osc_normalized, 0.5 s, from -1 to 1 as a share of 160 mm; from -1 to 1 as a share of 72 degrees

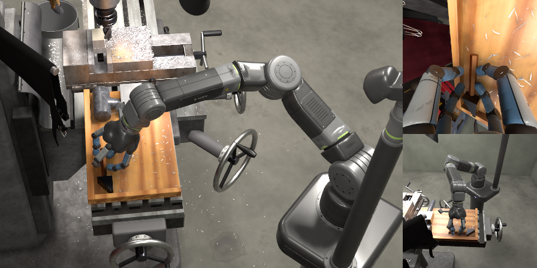R 587 371 31, 35 33 -88, -93 4 -36, 36, tips 0 -26 146, 27 0 147, 0 25 147, -26 0 146. Camera -231 1131 1481, 35 -53 -77, -80 -60 5

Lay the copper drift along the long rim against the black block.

[0.051, 0.096, -0.003, 0.000, 0.000, 0.000, 0.53, 0.000, 0.000, 0.000, 0.000, 0.000, 0.000, 0.000, 0.000, 0.000, 0.000, 0.000, 0.000]
